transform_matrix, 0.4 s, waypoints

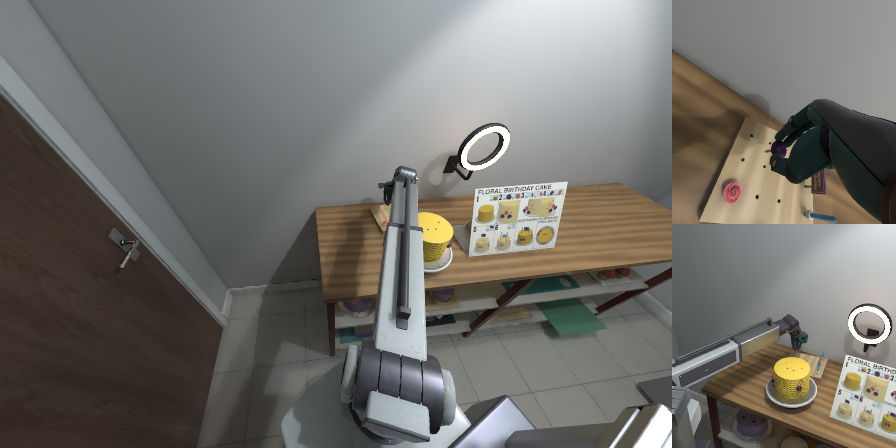R 652 -488 965, -4 2 -100, 89 -44 -5, 20, tips 16 29 122, 24 64 123, 6 64 123, -8 28 65, -17 31 57. Base. Camera 25 131 1655, 62 -33 -71, -47 -88 0
matrix: 0.444 0.895 -0.044 0.652 0.896 -0.443 0.023 -0.488 0.001 -0.050 -0.999 0.965; gripper: 0.020; thumb: 0.016 0.029 0.122; index: 0.024 0.064 0.123; middle: 0.006 0.064 0.123; ring: -0.008 0.028 0.065; little: -0.017 0.031 0.057
base: 0.000 0.000 0.000

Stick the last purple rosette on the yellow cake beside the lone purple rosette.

matrix: 0.582 0.812 0.048 0.567 0.757 -0.562 0.334 -0.537 0.298 -0.158 -0.941 1.025; gripper: 0.005; thumb: 0.016 0.041 0.118; index: 0.023 0.059 0.122; middle: 0.006 0.057 0.120; ring: -0.008 0.029 0.063
